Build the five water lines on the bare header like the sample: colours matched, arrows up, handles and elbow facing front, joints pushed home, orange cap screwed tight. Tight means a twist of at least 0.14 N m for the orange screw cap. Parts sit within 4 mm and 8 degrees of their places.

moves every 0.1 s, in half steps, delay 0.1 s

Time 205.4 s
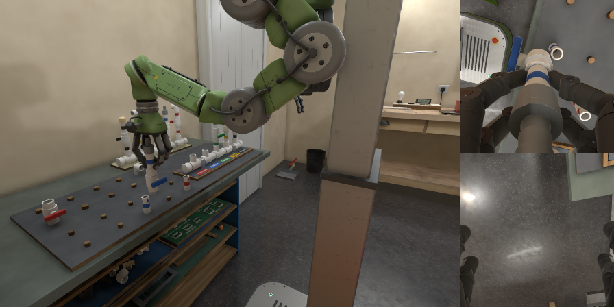C518 R574540564500600500425500566126t518426647i518574647m482574647r482426647e568504492 L443557416500600500405500530016t519516646i518484646m482493642r482506643e510515385

L500500498500500498500
Le487546505
hold
hold
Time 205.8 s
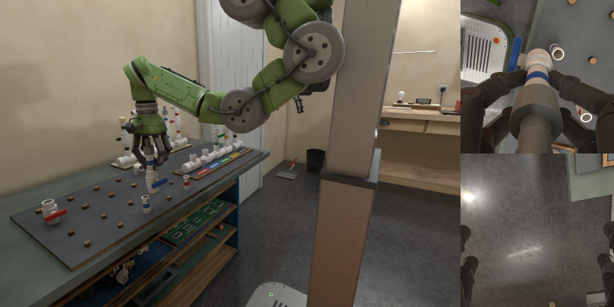C518 R574540564500600500425500566126t518426647i518574647m482574647r482426647e568504492 L443558416501600500405501530016t519516646i518484646m482493642r482506643e510515385

L498500500
L481504505
L461508510498500499500
L457516511
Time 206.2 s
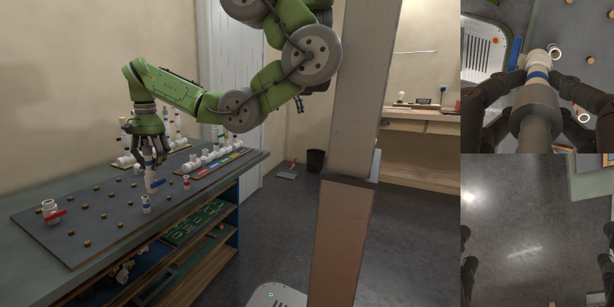C518 R574540564500600500425500566126t518426647i518574647m482574647r482426647e568504492 L440558417501600499405501530016t519516646i518484646m482493642r482506643e509515385

L465520509
L483520504500500500500
L496516499
L503514497
